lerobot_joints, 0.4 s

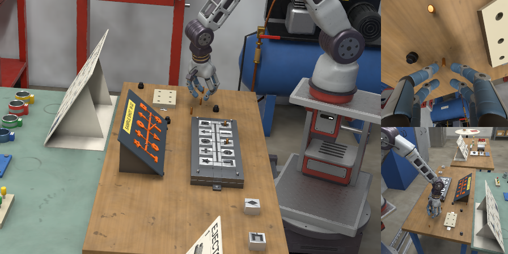R joints 55 35 112 -18 45 56, 504 -413 42, -29 4 -95, -13 -99 0, 22, tips 18 -18 147, 18 20 147, -18 19 147, -18 -19 147. Torso joints 396. Base. Camera 2455 261 967, -83 -30 -46, -38 92 8
{"j1.pos": 55.5, "j2.pos": 35.3, "j3.pos": 112.4, "j4.pos": -18.2, "j5.pos": 45.4, "j6.pos": 56.5, "grip.pos": 17, "thumb_x.pos": 18.2, "thumb_y.pos": -18.0, "thumb_z.pos": 146.9, "index_x.pos": 18.4, "index_y.pos": 19.7, "index_z.pos": 146.6, "middle_x.pos": -18.4, "middle_y.pos": 18.6, "middle_z.pos": 146.9, "ring_x.pos": -18.4, "ring_y.pos": -18.6, "ring_z.pos": 147.0, "t1.pos": 395.7, "forward.pos": 0.0, "left.pos": 0.0, "turn_left.pos": 0.0}

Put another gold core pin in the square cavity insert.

{"j1.pos": 55.5, "j2.pos": 36.1, "j3.pos": 112.5, "j4.pos": -18.5, "j5.pos": 44.5, "j6.pos": 56.9, "grip.pos": 4, "thumb_x.pos": 18.1, "thumb_y.pos": -8.0, "thumb_z.pos": 146.9, "index_x.pos": 18.4, "index_y.pos": 11.7, "index_z.pos": 146.7, "middle_x.pos": -18.4, "middle_y.pos": 8.8, "middle_z.pos": 147.0, "ring_x.pos": -18.4, "ring_y.pos": -9.0, "ring_z.pos": 147.1, "t1.pos": 395.7, "forward.pos": 0.0, "left.pos": 0.0, "turn_left.pos": 0.0}
